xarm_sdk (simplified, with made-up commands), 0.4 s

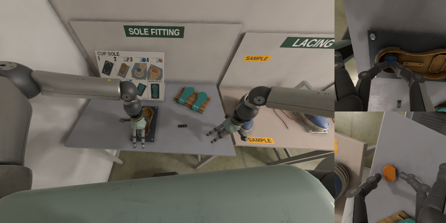R 372 -372 30, 0 0 -100, -27 96 0, 40, tips 0 -30 145, 23 103 129, 0 28 147, -23 103 129. L 429 113 44, -1 0 -100, 99 -14 -1, 1, tips 0 10 144, 23 -102 129, 0 -8 145, -23 -102 129. Base. Camera 127 -8 653, 57 -5 -82, -9 -100 0
right.set_servo_cartesian([372.2, -372.4, 30.2, 180.0, 0.0, -164.3])
right.set_gripper_position(272)
right.move_thumb(0.0, -29.9, 144.9)
right.move_index(23.0, 102.6, 128.9)
right.move_middle(0.0, 28.3, 147.0)
right.move_ring(-23.0, 102.6, 129.0)
left.set_servo_cartesian([429.4, 112.9, 43.9, -179.6, 0.2, 82.0])
left.set_gripper_position(3)
left.move_thumb(0.0, 10.0, 143.9)
left.move_index(23.0, -102.3, 129.3)
left.move_middle(0.0, -8.2, 145.1)
left.move_ring(-23.0, -102.5, 128.8)
base.move(0.0, 0.0, 0.0)

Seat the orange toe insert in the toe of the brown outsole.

right.set_servo_cartesian([372.6, -371.8, 17.9, 179.9, -0.1, -164.3])
right.move_thumb(0.0, -29.5, 144.9)
right.move_index(23.0, 103.2, 129.4)
right.move_middle(0.0, 28.1, 147.1)
right.move_ring(-23.0, 103.2, 129.4)
left.set_servo_cartesian([426.1, 113.7, 40.8, -179.7, 0.2, 82.0])
left.set_gripper_position(41)
left.move_thumb(0.0, 14.0, 147.1)
left.move_index(23.0, -102.4, 129.9)
left.move_middle(0.0, -9.9, 147.1)
left.move_ring(-23.0, -102.6, 128.7)
base.move(-0.1, 0.0, 0.0)
